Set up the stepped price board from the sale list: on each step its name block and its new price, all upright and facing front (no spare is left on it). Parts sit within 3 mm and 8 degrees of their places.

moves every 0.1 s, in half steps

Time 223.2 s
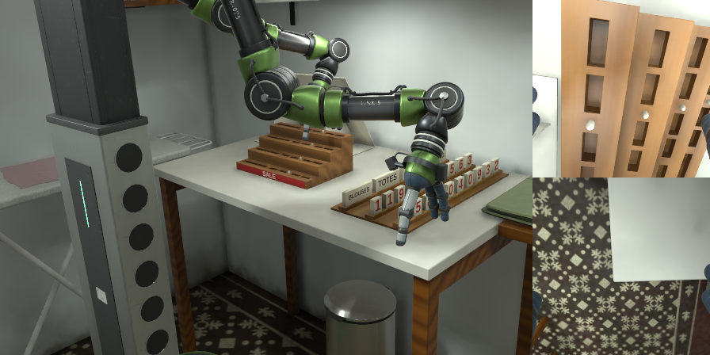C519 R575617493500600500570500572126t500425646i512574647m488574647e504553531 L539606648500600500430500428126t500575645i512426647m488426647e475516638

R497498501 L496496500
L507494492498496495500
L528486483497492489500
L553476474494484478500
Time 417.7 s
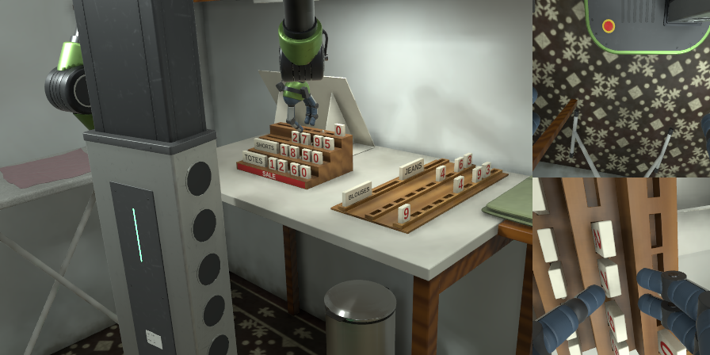C519 R527599650520593532570464562025t500478646i512521647m488521647e522541557 L431659572502600502434503425126t500575645i512426647m488426647e400546535

R576456444524464486500
R600476427515456485500
R611496419509454484500
R611510415507454483500
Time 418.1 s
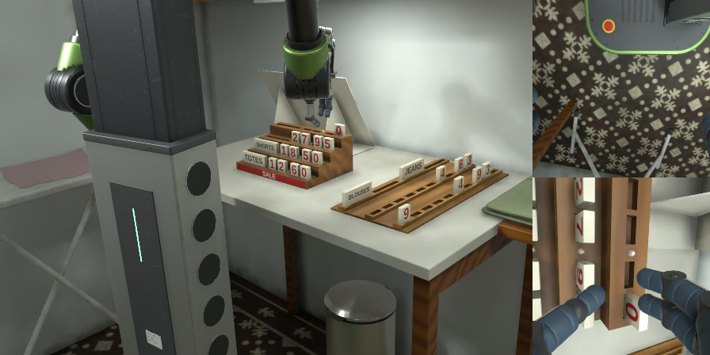C519 R541594641519587546552451570025t500478646i512521647m488521647e525549543 L431659572502600502434502425126t500575645i512426647m488426647e401546535

R608516416502452483500
R604520415501452482500
R602520419496452482500
R600520418493452484500
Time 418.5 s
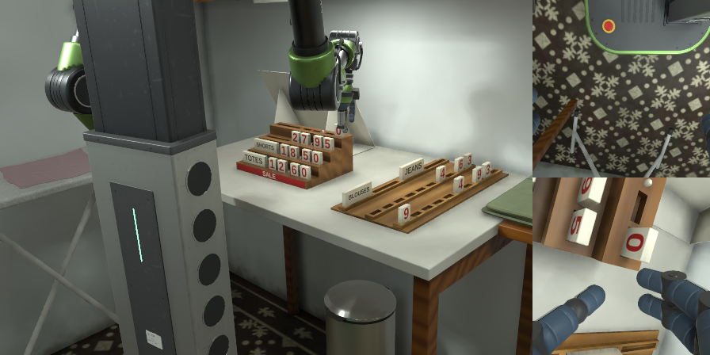C519 R558597628513585552528447580025t500478646i512521647m488521647e528553532 L431659572502600502434503425126t500575645i512426647m488426647e401546535

R598518421488452484500
R597518423484454487500
R596518425479454488500
R593518426476456489500
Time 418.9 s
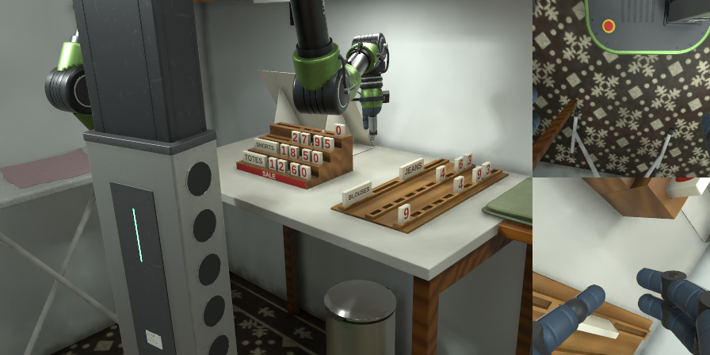C519 R573600616506587548502452587025t500478646i512521647m488521647e531553528 L431659572502600502434503425126t500575645i512426647m488426647e401546535

R592518427475456491500
R592518427474456493500
R592516427473456494500
R593516426473456494500
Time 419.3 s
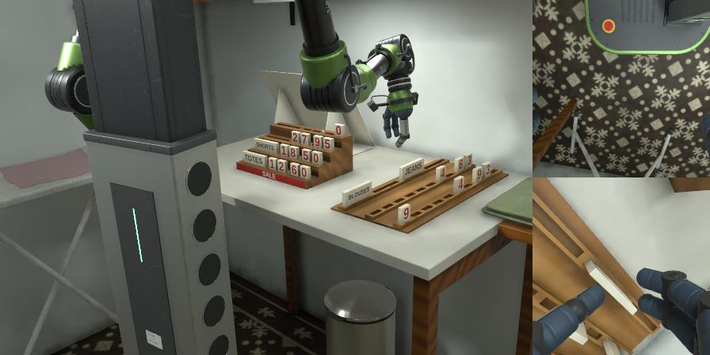C519 R588603605499593537478464591025t500478646i512521647m488521647e536552529 L431659572502600502434503425126t500575645i512426647m488426647e400546535

R595518422473456494500
R600518422473456494500
R602520419475456495500
R605526416475456495500
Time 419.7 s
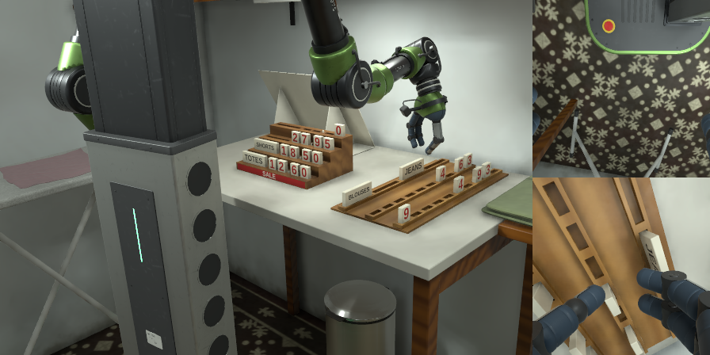C519 R604606592494597522455477586025t500478646i512521647m488521647e542551531 L431659572502600502434503425126t500575645i512426647m488426647e400546535

R604534415477458496500
R588540427472464501500
R567544445469472503500
R541542468469480506500
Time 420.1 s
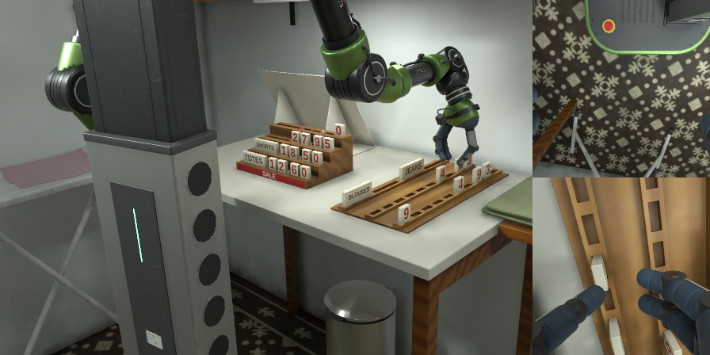C519 R619613580490599507438489578025t500478646i512521647m488521647e550548533 L431659572502600502434503425126t500575645i512426647m488426647e400546535

R521538482477486505500
R507526492
hold
hold
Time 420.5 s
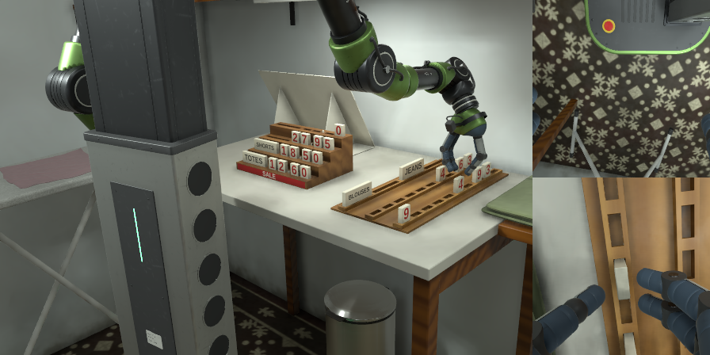C519 R622618578488599496433495574025t500478646i512521647m488521647e554544536 L431659572502600502434502425126t500575645i512426647m488426647e400546535

R498500499498500499500
hold
hold
hold
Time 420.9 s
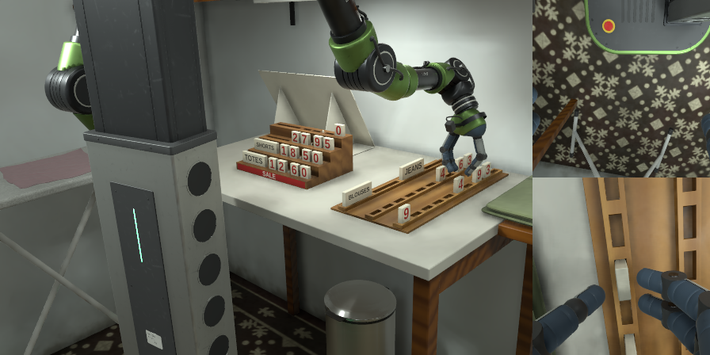C519 R622618578488599495433496574025t500478646i512521647m488521647e554544537 L431659572502600502434503425126t500575645i512426647m488426647e400546535

R497516501
R497532501t500505500i500495500m500496500
R497542501502502501500m500495500
R497538501t500506500i500494500m500495500
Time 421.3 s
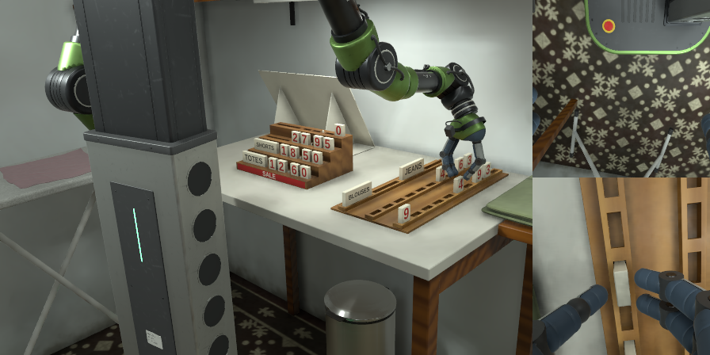C519 R622622578488599495434496575019t500481646i512518647m488518647e555543538 L431659572502600502434503425126t500575645i512426647m488426647e400546535

R498526499t500506500i500494500m500495500
Rt500506500i500494500m500495500
Rt500506500i500494500m500495500
R498496499t500501500i500499500m500495500
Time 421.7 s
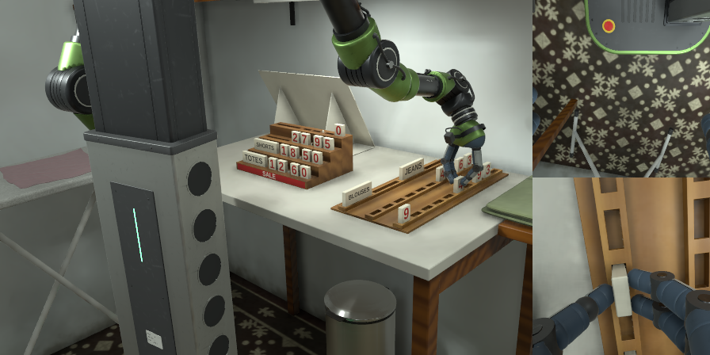C519 R622625578487599496434495575009t500487646i512513647m488514647e556542539 L431659572502600502434502425126t500575645i512426647m488426647e400546535

R498482499504500497500t500511495i500491496m500491497
R496464498509502496500t500522487i500482491m500483491
R493448505520508493500t500531480i500475487m500477487
R481438514530514491500t500529482
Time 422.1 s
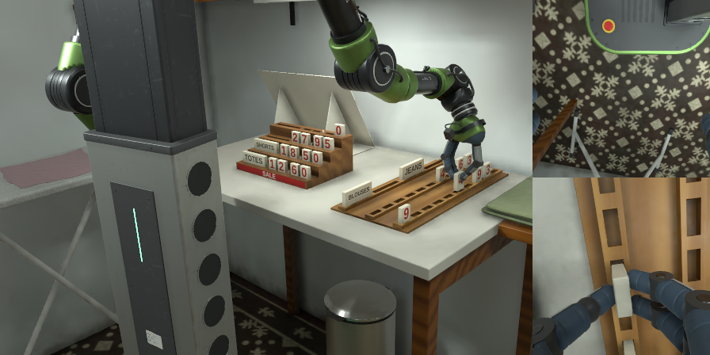C519 R622621579489599500435493576005t500489644i512512647m488512646e553545536 L431659572502600502434502425126t500575645i512426647m488426647e400546535

R460432535532522492500
R438430555527530497500t500527484m500476488
R421436573524536502500
R411444583522540505500
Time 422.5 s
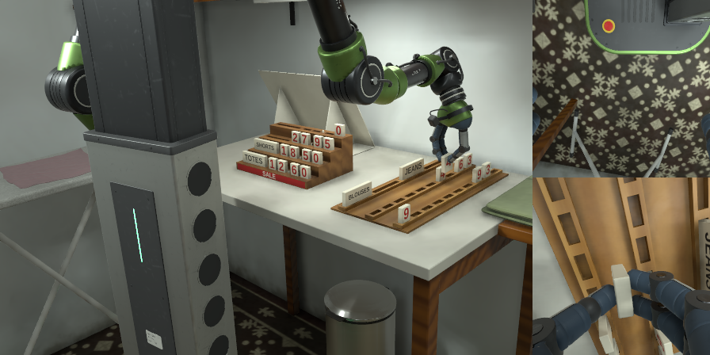C519 R614611586494598517446482582005t500490644i512512647m488512646e546549531 L431659572502600502434503425126t500575645i512426647m488426647e400546535

R410454585523542508500
R410460585525542509500
R412462582526542507500
R414464578527542508500
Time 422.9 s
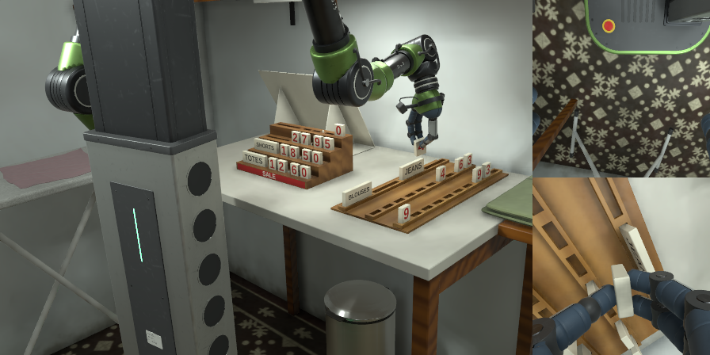C519 R600604601496595531467469589005t500490644i512512647m488512646e541550532 L431659572502600502434502425126t500575645i512426647m488426647e400546535

R416466575527542508500
R416466575526540510500
R417466576526540512500
R417466576526540512500
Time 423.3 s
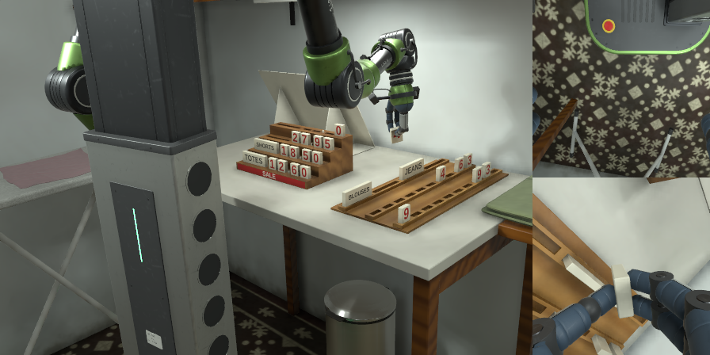C519 R587598613501589545489456589005t500490644i512512647m488512646e537551532 L431659572502600502434503425126t500575645i512426647m488426647e400546535

R416466575525540513500
R416466575524542515500
R412466577520542518500
R411464579517542519500
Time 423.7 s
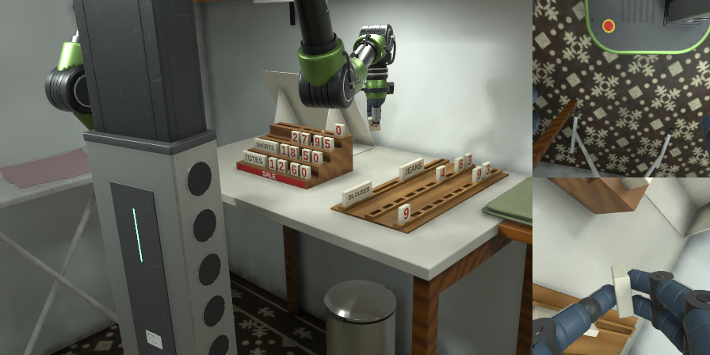C519 R573593626506583555513445582005t500490644i512512647m488512646e534551534 L431659572502600502434502425126t500575645i512426647m488426647e400546535

R408462580514542521500
R407462581509544521500
R406460583506544522500
R403460586502544522500
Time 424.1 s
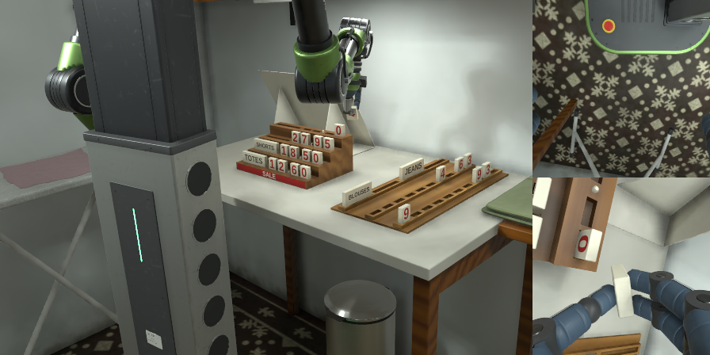C519 R559587639511581557538443573005t500490644i512512647m488512646e531549540 L431659572502600502434502425126t500575645i512426647m488426647e400546535

R399462588499544522500t500526485i500475487
R397470587497542521500
R404500580494540519500
R416530566490536518500
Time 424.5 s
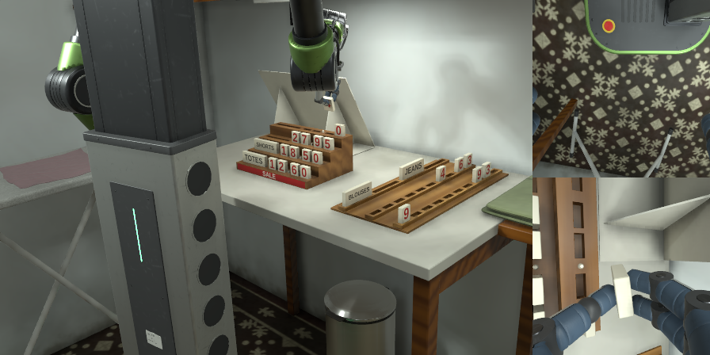C519 R543583653515583553560449562005t500490644i512512647m488512646e528544551 L431659572502600502434502425126t500575645i512426647m488426647e400546535

R444548544480526516500
R471548523470514518500
R490544510463506518500
R499540502461502517500
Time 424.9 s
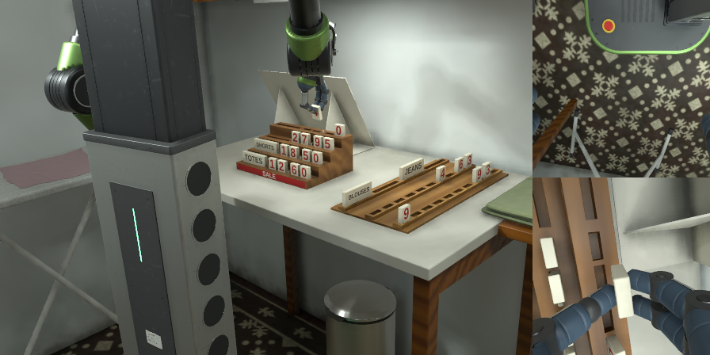C519 R536591659513591539571464561005t500490644i512512647m488512646e528537563 L431659572502600502434503425126t500575645i512426647m488426647e400546535

R502534501467500514500
R501526498474500511500
R500516496
hold
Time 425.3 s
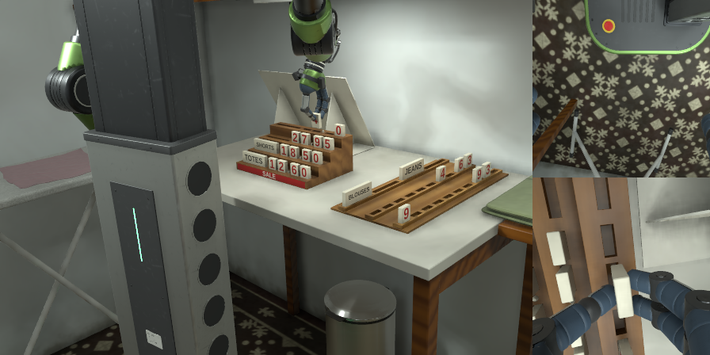C519 R536596659507597523573479565005t500490644i512512647m488512646e531527573 L431659572502600502434502425126t500575645i512426647m488426647e400546535

R500502496
hold
hold
hold
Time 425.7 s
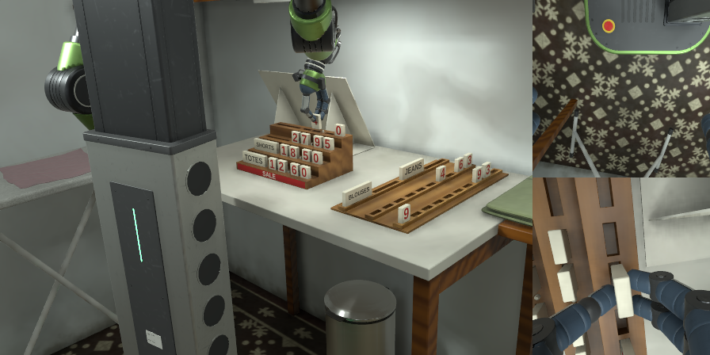C519 R536597659507597522573480565005t500490644i512512647m488512646e531526573 L431659572502600502434503425126t500575645i512426647m488426647e400546535

hold
R499502497
R499508497
R500512496501502498500t500526486i500474486m500475487
R500512496
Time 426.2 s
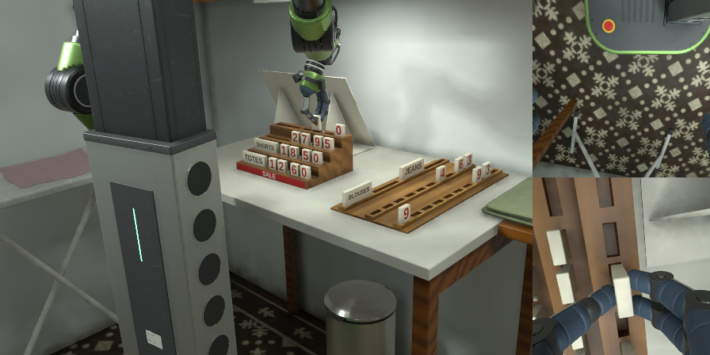C519 R536598659507597522573480565005t500490644i512512647m488512646e531526574 L431659572502600502434503425126t500575645i512426647m488426647e400546535

R500514496
R499514497
R499514497
R499512497
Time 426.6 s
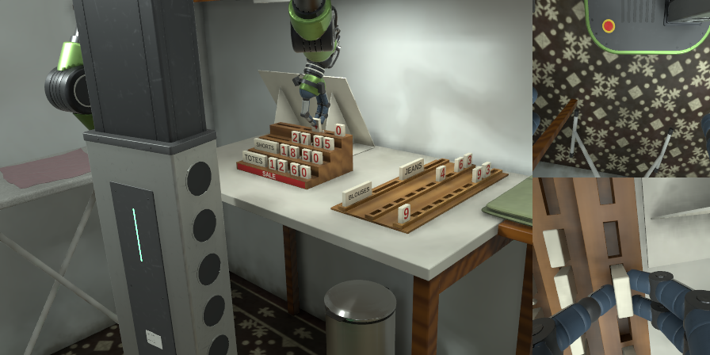C519 R536600659508597523574479564005t500489644i512512647m488512646e531526574 L431659572502600502434503425126t500575645i512426647m488426647e400546535

hold
hold
R501500498
hold
hold
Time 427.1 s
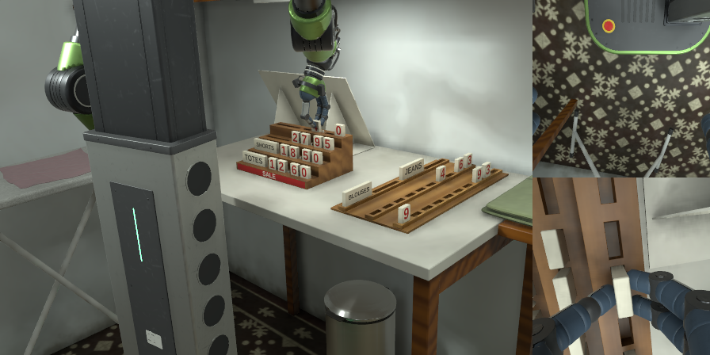C519 R536601659508597523574479565005t500489644i512512647m488512646e531526574 L431659572502600502434503425126t500575645i512426647m488426647e400546535

hold
Rt500516492i500484492m500485493
Rt500503499i500497499m500497499
Rt500499500i500501500m500501500
Rt500498500i500502500m500503500
Rt500498500i500502500
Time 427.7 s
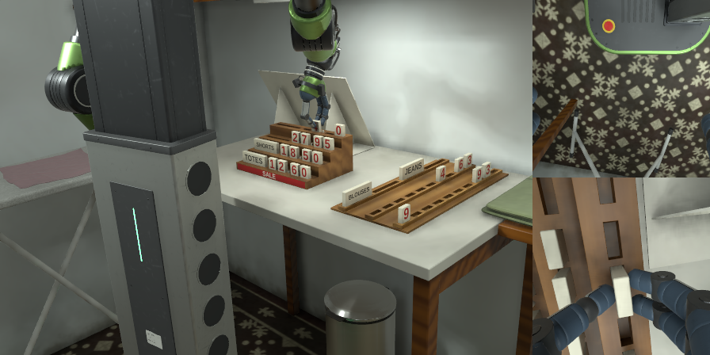C519 R536601659508597523574479564010t500487645i512514647m488514647e531525574 L431659572502600502434502425126t500575645i512426647m488426647e400546535

hold
hold
hold
R500492496t500493500i500506500m500505500
R500478496
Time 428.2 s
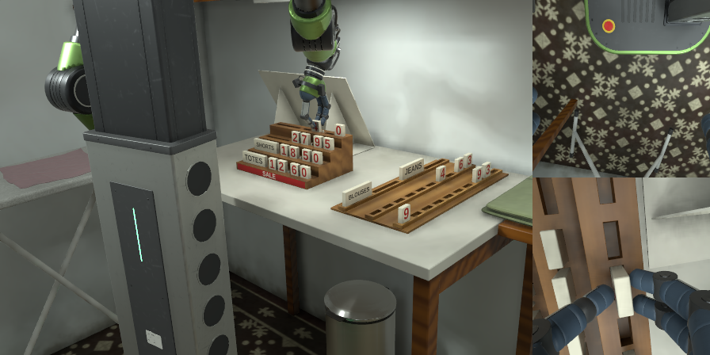C519 R536601659508597523574479564014t500485645i512516647m488516646e531526574 L431659572502600502434503425126t500575645i512426647m488426647e400546535

R507460492502504501500m500505500
R527440480501514503500t500497500
R552438464502524505500
R582456447502534505500
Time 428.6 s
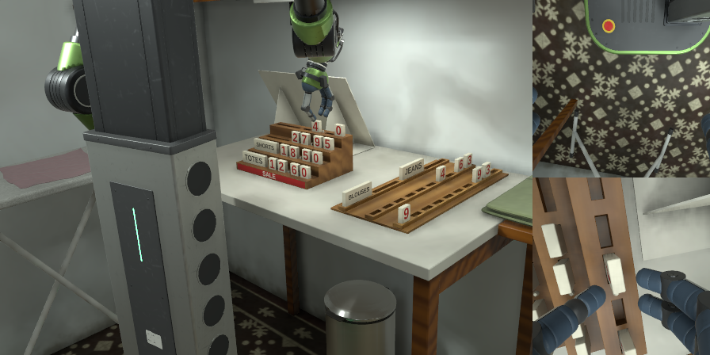C519 R539594657508597523577480560025t500479645i512520647m488521646e532530570 L431659572502600502434503425126t500575645i512426647m488426647e400546535

R601480432501540507500
R614502426501544507500
R616514422502548508500
R614520426503548506500
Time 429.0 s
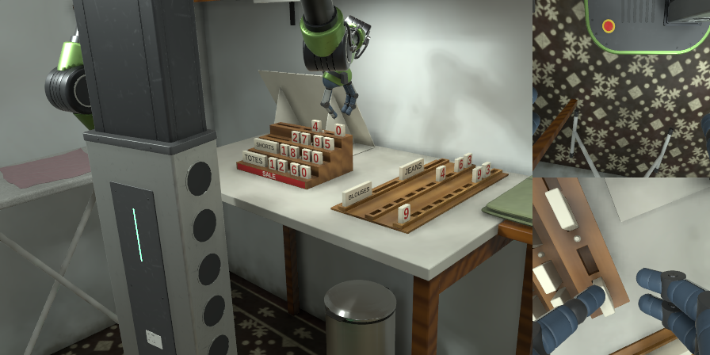C519 R556592646509597521590483540025t500478645i512521647m488521646e538537560 L431659572502600502434502425126t500575645i512426647m488426647e400546535

R611522426503548506500
R607524429504548505500
R605524430504548505500
R604522432504548505500
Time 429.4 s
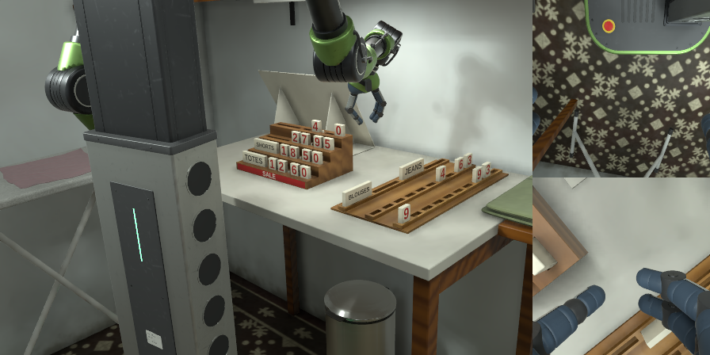C519 R574596635511597521598485515025t500478645i512521647m488521646e544542550 L431659572502600502434503425126t500575645i512426647m488426647e400546535

R604522432504548505500
R604522432506548506500
R602522431507548504500
R602522431507548504500
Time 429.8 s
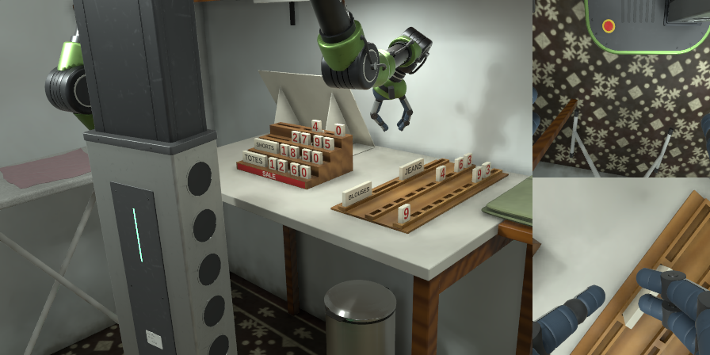C519 R591600625513597520599489488025t500478645i512521647m488521646e548544543 L431659572502600502434502425126t500575645i512426647m488426647e400546535

R602522431505548503500
R604522432506548501500
R607522431506548501500
R607524429506548501500
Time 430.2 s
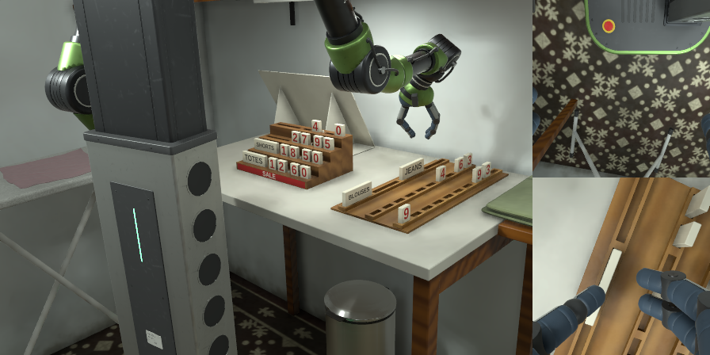C519 R608604614517597519592491462025t500478645i512521647m488521646e552545537 L431659572502600502434503425126t500575645i512426647m488426647e400546535

R611524426508548502500
R614526426509548500500
R614530426507546499500
R607538429507544499500
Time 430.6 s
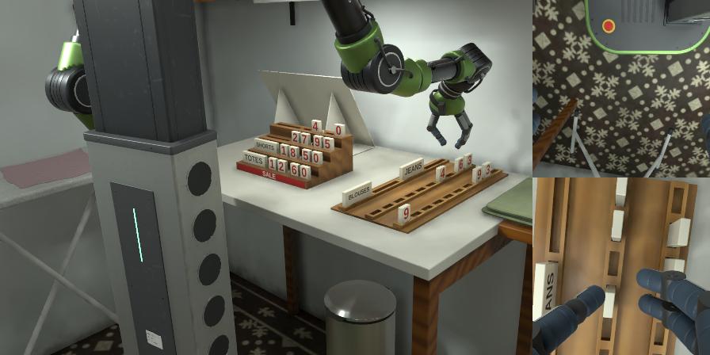C519 R626608603521596519579495439025t500478645i512521647m488521646e558544532 L431659572502600502434503425126t500575645i512426647m488426647e400546535

R591544438505538498500
R563548457504528497500
R535544474503518499500
R514530487501510498500
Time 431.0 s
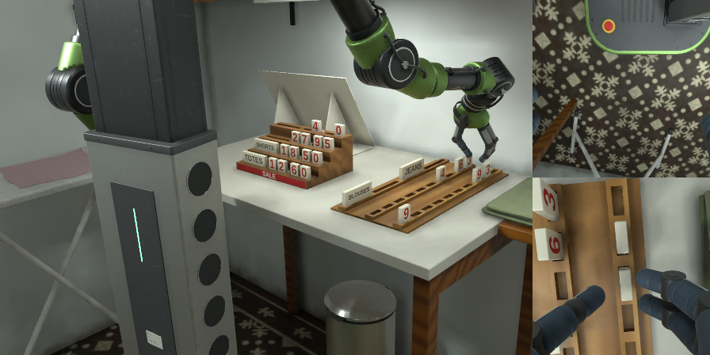C519 R638616595524596517567496426025t500478645i512521647m488521646e564541531 L431659572502600502434503425126t500575645i512426647m488426647e400546535

hold
hold
hold
hold
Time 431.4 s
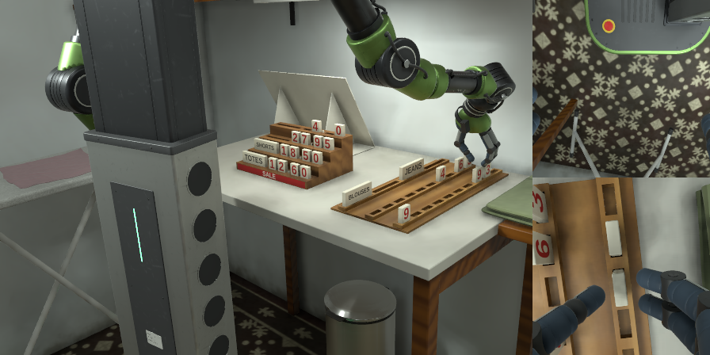C519 R639618595525595517566496425025t500478645i512521647m488521646e564541531 L431659572502600502434503425126t500575645i512426647m488426647e400546535

hold
hold
R497498501
hold
hold
R496498500
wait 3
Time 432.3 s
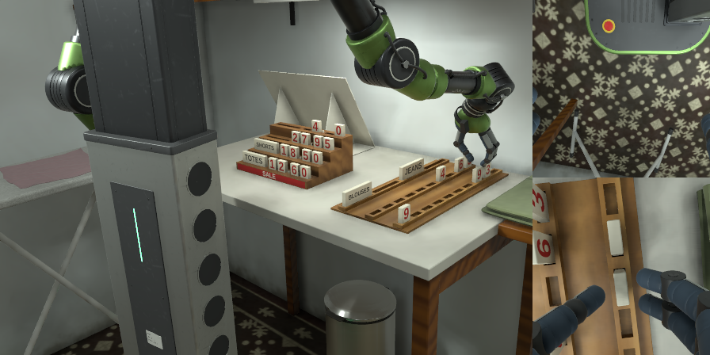C519 R639618595525595517566496425025t500478645i512521647m488521646e564541531 L431659572502600502434502425126t500575645i512426647m488426647e400546535

R498516499
R498534499t500503500i500495499m500496500
R497546501t500504500i500494499m500495500
R497542501i500494500
